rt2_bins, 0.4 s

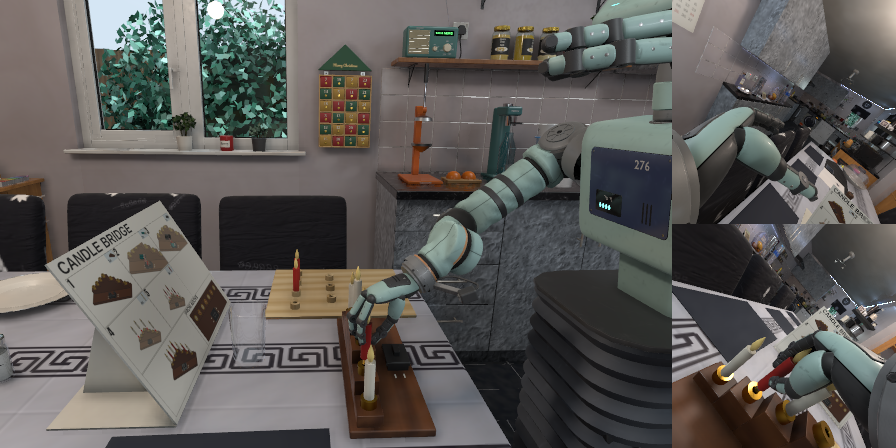R 554 93 123, 33 9 -94, 91 23 34, 10, tips 12 28 104, 20 51 105, 5 52 104. L 457 357 504, 85 -51 -15, -52 -85 -4, 81, tips 13 10 103, 18 -89 104, 3 -89 105. Base. Camera 637 672 464, -5 -96 -26, -100 5 2

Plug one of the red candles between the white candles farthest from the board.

0 128 128 122 128 128 128 255 128 128 128 128 128 128 128 128 128 128 128 128 128 128 128 0 128 128 128 128 128 128 128 128 128 128 128 128
